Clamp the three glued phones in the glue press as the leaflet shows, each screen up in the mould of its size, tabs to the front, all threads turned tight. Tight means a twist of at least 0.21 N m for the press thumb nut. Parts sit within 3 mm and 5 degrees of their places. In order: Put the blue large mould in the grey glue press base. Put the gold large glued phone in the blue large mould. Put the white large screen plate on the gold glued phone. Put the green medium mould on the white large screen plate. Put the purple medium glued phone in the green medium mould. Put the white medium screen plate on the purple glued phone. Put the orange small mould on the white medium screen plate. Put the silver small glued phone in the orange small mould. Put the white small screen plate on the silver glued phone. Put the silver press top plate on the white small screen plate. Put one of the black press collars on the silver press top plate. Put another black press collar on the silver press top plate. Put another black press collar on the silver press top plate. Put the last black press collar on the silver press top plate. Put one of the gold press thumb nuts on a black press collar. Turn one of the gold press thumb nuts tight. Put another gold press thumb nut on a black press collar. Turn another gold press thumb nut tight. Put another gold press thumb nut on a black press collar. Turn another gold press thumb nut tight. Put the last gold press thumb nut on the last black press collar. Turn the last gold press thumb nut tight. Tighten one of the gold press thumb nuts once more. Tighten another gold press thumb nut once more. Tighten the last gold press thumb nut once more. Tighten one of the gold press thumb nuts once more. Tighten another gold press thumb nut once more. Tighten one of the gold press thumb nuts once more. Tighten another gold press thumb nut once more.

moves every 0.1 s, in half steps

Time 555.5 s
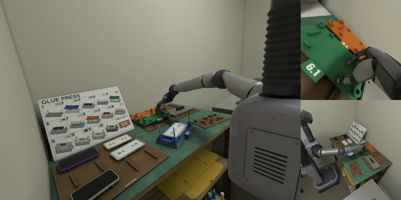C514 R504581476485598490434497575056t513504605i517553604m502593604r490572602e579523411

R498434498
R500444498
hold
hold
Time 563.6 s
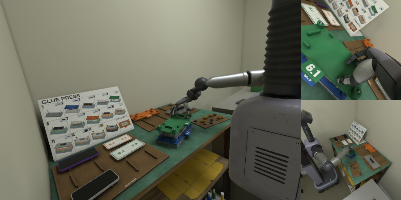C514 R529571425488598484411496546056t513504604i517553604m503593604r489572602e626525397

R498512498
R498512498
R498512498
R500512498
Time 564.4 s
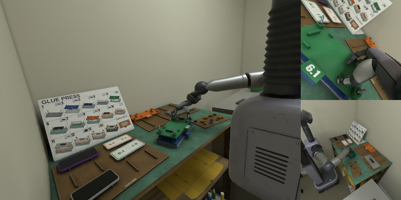C514 R530576425488598484411496546056t513504605i517553604m503593605r489572602e626526398

R498512498
R498510498
R498510498
R500512498
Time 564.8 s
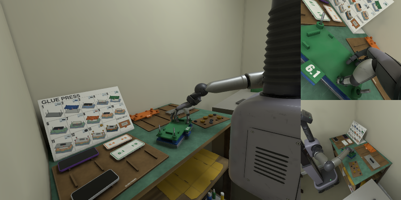C514 R529578425488598484411496546056t513503605i517553604m503592605r489571602e626526398

R500512498
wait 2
Rt499530496m501470500
R498502498t499515500m501484502
Rt500499500m501500500
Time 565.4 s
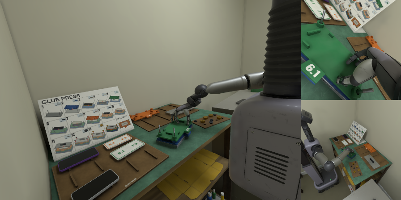C514 R529579425488598484412496546057t513503605i517553604m503593605r489572602e625526398

Rt500499500i500502500m500502499r500502500
Rt500498500i500503500m500503498r500503500
Rt500497500i500505501m500503498r500505500
Rt500491499i500515501m500507494r500511500
Rt500484496i500532501m500512490r501515499
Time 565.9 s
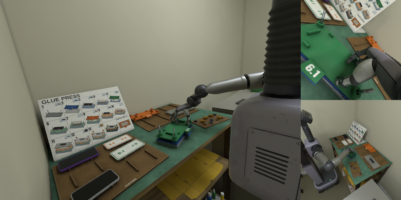C514 R529580425488598484411496546067t513498604i517559604m503597602r489578602e625526398

R500502500t499483496i500531499m500510492r501513499
Rt499492498i500521497m500504497r501510498
Rt499500500m500498502r500506499
Rt500503501i500504498m500495504r500503500
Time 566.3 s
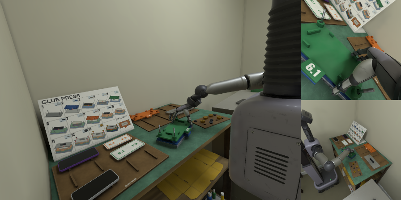C514 R529580425487598484411496546080t512484601i518590604m503605595r490592601e625526398

Ri500502499m500493505
Rm500493505r500499500
Rm500493504
Rm500493504
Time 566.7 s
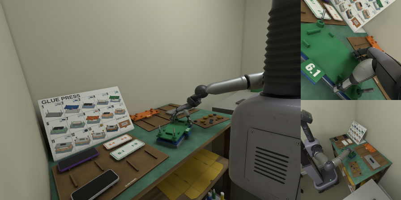C514 R530580425487598484411496546080t513486602i518592603m503597601r490592601e625526398

R498498498
hold
Rm500497501
R498486498
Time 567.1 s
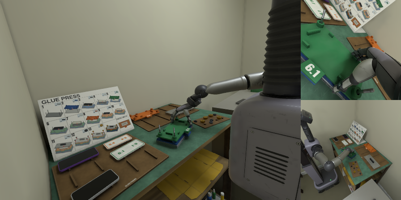C514 R529580425487598484411496546080t512487602i518592603m503594603r490592601e625526398

R498466498m501497501
R498438498
R500416498
R500414498m500501500
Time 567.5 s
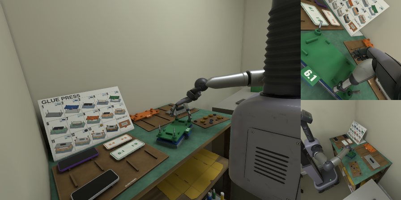C514 R529569425487598484411496546080t512487602i518592603m504591604r490592601e626525397

R498428498
R498454500
R498476500
hold
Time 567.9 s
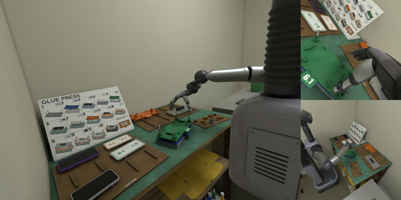C514 R529561425487598484411496546080t512487602i518592603m504592604r490592601e626522397

hold
hold
B500501500
B498510500
B494524500
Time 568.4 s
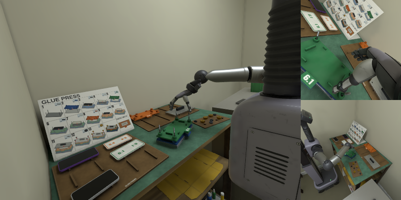C514 R529561425487598484411496546080t512487602i518592603m504592604r490592601e625522396

B490538500
B488548500
B487552500
B487551499
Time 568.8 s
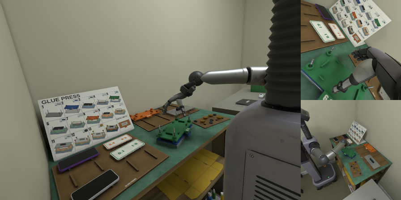C514 R516561408488598484411496546080t512487602i518592603m504592604r490592601e613522380

B489544499
B492532500
B495517500
hold
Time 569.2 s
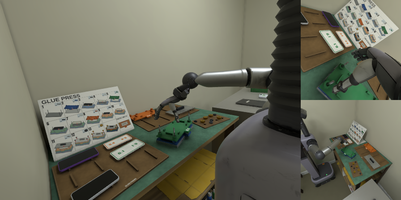C514 R507561395488598484412496546080t512487602i518592603m504592604r490592601e604522367

hold
hold
hold
hold
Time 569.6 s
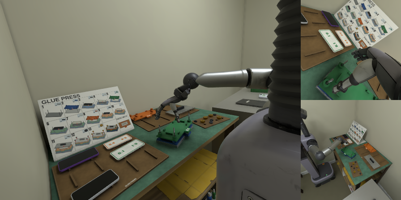C514 R508561396487598484412496547080t512487602i518592603m504592604r490592601e604522367

hold
hold
R476502496500502500500t500505502i500496502m500495501r500497501
R451506489502506498500r500496501
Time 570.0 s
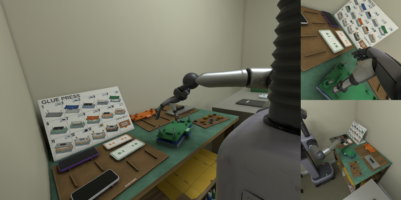C514 R507561396487598484412496547080t512487602i518591603m504591604r490592601e604521368

R420510483503510496500t500505502i500495502m500495501
R396516479503512496500t500505502i500498501m500500501r500497501
R380518476503514496500t500514503i500493502m500497501
R373520473502516498500t500501500i500499500m500499500e363428515
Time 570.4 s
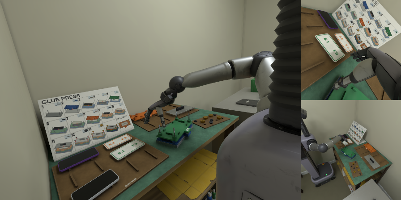C514 R491564393489598486415498553079t513495605i518586605m504588606r490588602e587507371

R371522472502516498500t500497499e356442508
R371522472502516498500e354458499
R371522472504514499500e352470489
R371522472504514499500e353486481
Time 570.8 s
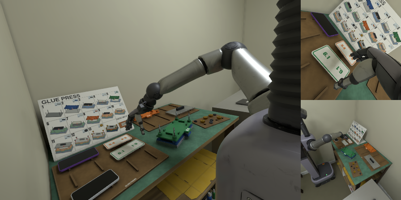C514 R471567389490599488420499560080t513493604i518586605m504586605r490587602e561498372

R371520472503516496500e358500476
R371520474503516496500e361514472
R371520472503516496500e366528467
R371520472502516498500e371540460
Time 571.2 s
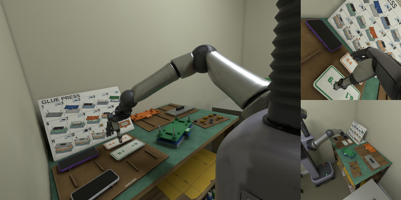C514 R445572384491599491426500568080t513493604i518586605m504586605r490587602e536500367

R373522473504516499500e376554455
R373520474504514499500
R376520475503514496500
R384518477503514496500
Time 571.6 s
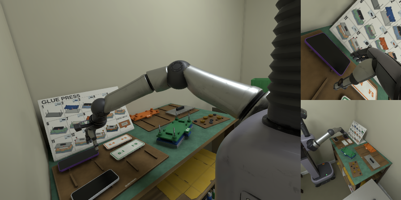C514 R422576379492599493433500574080t513493604i518586605m504586605r490587602e514512358

R406514479502512498500
R434510484502508498500
R465504492
hold
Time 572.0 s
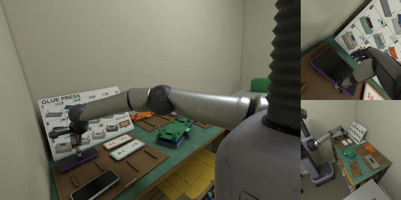C514 R409579376494600494437501578080t513493604i518586605m504586605r490587602e501527346

hold
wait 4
R502498500
hold
R502496500
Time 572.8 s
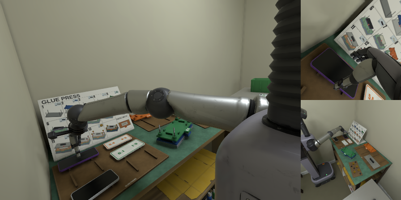C514 R409579376494600494437500578080t513493604i518586605m504586605r490587602e500527346

R502496500
hold
hold
hold
R501514494
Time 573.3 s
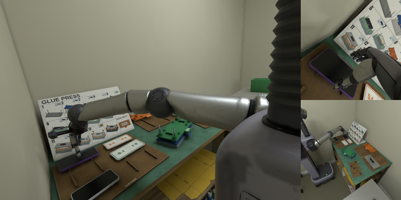C514 R409578377494600495437500578080t513493604i518586605m504586605r490587602e500527346

R501528492500500502500
R503534492
R503530496
R503526496
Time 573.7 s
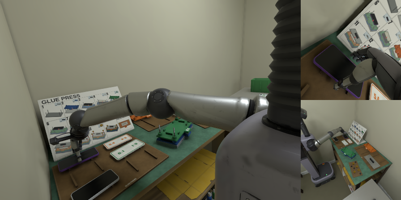C514 R409584376493600494437500578080t513493604i518586605m504586605r490587602e501528347

R500524498
hold
R500506498
hold
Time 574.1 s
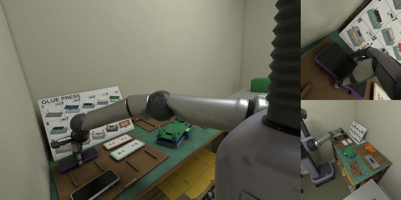C514 R409587376493600494437500578080t513493604i518586605m504586605r490587602e500530346

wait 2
Rt500506501i500494501m500496500r500496500
Rt500507501i500493501m500489500r500489500
Rt500506500i500494500
Rt500504500i500496500m500495500r499496500
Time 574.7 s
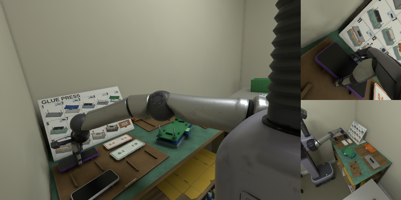C514 R409587376493600494437500578070t513497605i518581606m504580605r490580602e500530346

Rt500499500i500496500m500502500r500502500
Rt500506501i500498500m500499500r499500500
Rt500516502i500494501m500495500r500499500
Rt500526501i500489501m500492500r500497500
R502494498t501525500i500487501r500497500
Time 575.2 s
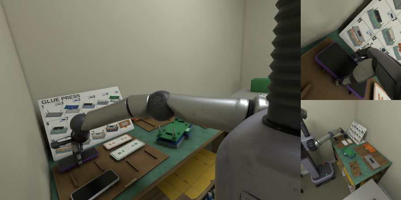C514 R409587376493600494437500578067t513499605i518579606m504579605r489579602e500530346

R506478501m500492500r500496500
R515462505m500491499
R544454516500498500500t500523499e545434545
R577454526500494500500e571410566
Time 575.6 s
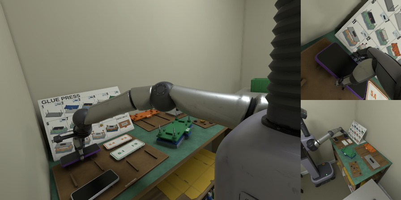C514 R413582378493600494437500577066t514499605i518578606m504579605r489579602e503524350

R603460535500492500500e592404572
R615464537500492500500e602410564
R617470536500492500500
R617470536498490500500
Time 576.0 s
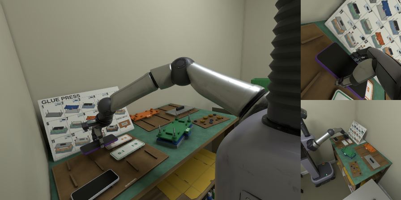C514 R433576385493600495433499574066t514499605i518578606m504578605r489579602e520507361

R617472538498490498500
R617470538498490498500e611462537
R615470537500492498500t498523500m500492500r501496500e614472533
R615470537500492500500e619482530
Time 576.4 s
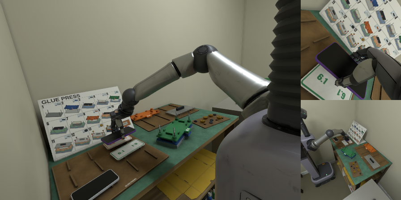C514 R451571391493600494429500571066t513499605i518578606m504578605r489579602e540499368

R615472537500492500500e620490524
R615472537500490500500e621500518
R615472537500490498500e622510512
R613472537500492498500e621518506
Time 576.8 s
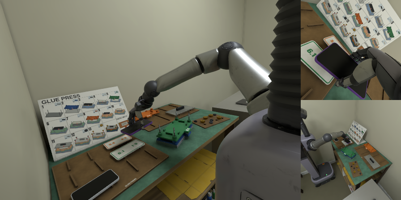C514 R472567398493600493425499566067t512499605i518578606m504578606r490579602e562499372

R615472539500492498500e620530502
R615476539500492500500t501524500i499488500
R615486539500490500500
R615496537498490500500
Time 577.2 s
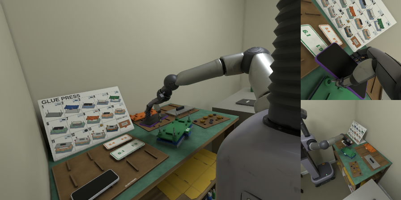C514 R495563407494600493421499562066t512499605i517578606m503578606r490578602e584505371

R615504537500490498500
R613510537500492498500
R602530533500492498500
R584548528
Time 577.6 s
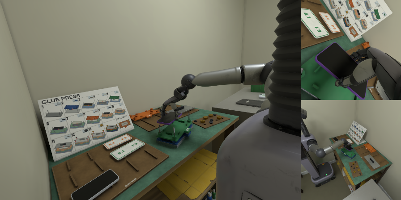C514 R515566414494600493418500558066t513499605i517578606m503578606r490578602e600517368

R554554518500496500500
R527546509
R509528504
R502512500500500498500
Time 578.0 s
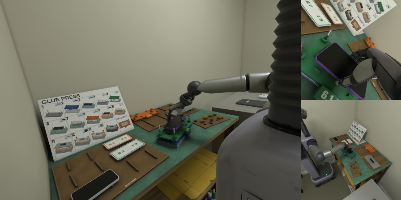C514 R520574416494600492418500557066t513499605i517578606m503578606r490578602e605525367

hold
R498498498
hold
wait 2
R496498497t501524500r499496500
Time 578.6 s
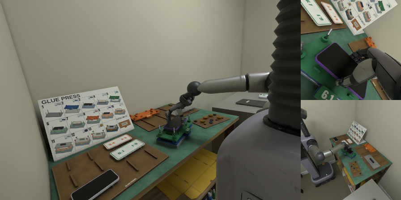C514 R520574416495600492418500557066t513499605i517578606m503578606r490578602e605524367

hold
hold
hold
R500506498500496502500
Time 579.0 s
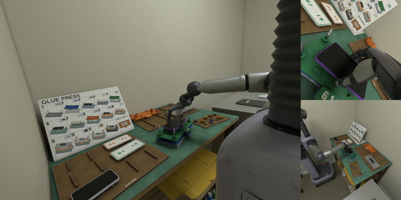C514 R520574415495600492418500557066t513499605i517578605m503578606r489578602e605524367

R500516498500494502500
R500520498498494502500
R500518498
R498514498
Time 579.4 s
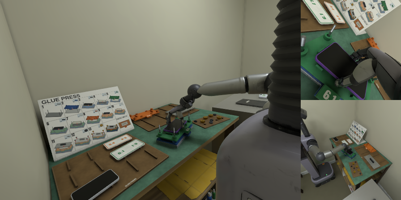C514 R520578415494599491416500554066t513499605i517578605m503578606r489578602e605525368

R498512498
R498508498
hold
Rt499524500
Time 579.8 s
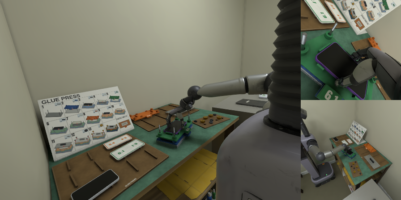C514 R520579415494599491416499554066t513499605i517578605m503578605r489578602e604525368

hold
hold
R500502500t499512501i500494501m500496500r500498500
Rt501500500i500500501m500500501r500499500
Rt500499500i500502500m500502500r500502500
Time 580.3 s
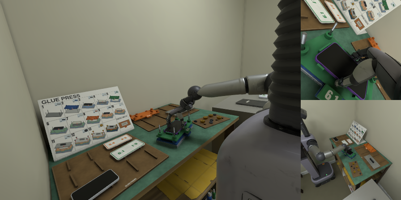C514 R520579415494599492416499554068t513498605i517579606m503578605r488578602e605526368

Rt500498500i500503500m500503500r500503500
Rt500497500i500504500m500504500r500504500
R498502498t500495499i500506499m500508500r500507500
Rt500497500m500509500r501506500
